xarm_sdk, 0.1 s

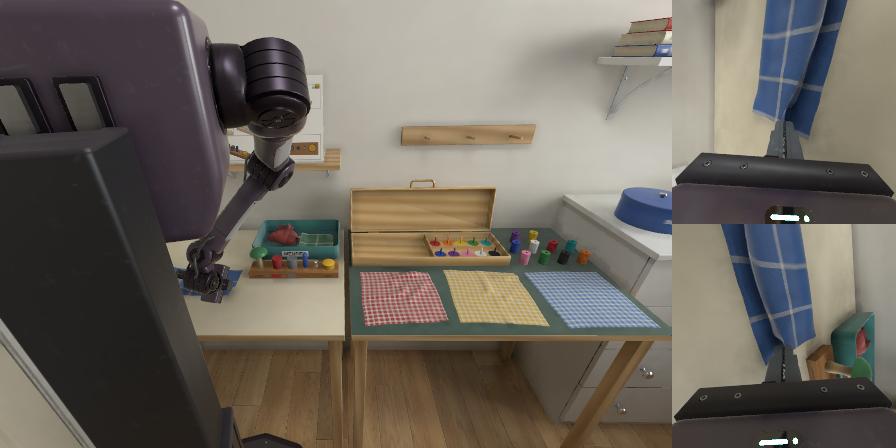R 423 -16 826, 70 -13 -70, 64 -32 70, 2. L 504 225 828, 64 -32 -70, -70 13 -70, 2. Base. Camera -431 -200 1482, 86 -19 -48, -23 -97 -2
right.set_servo_cartesian([422.9, -15.8, 826.4, 135.3, -8.2, 71.3])
right.set_gripper_position(14)
left.set_servo_cartesian([504.0, 224.6, 827.6, -135.0, -8.0, -108.3])
left.set_gripper_position(14)
base.move(0.0, 0.0, 0.0)

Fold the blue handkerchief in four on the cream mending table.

right.set_servo_cartesian([425.1, -16.6, 829.1, 135.2, -8.3, 71.3])
right.set_gripper_position(153)
left.set_servo_cartesian([506.5, 224.5, 829.8, -135.0, -7.9, -108.3])
left.set_gripper_position(144)
base.move(0.1, 0.1, 0.0)
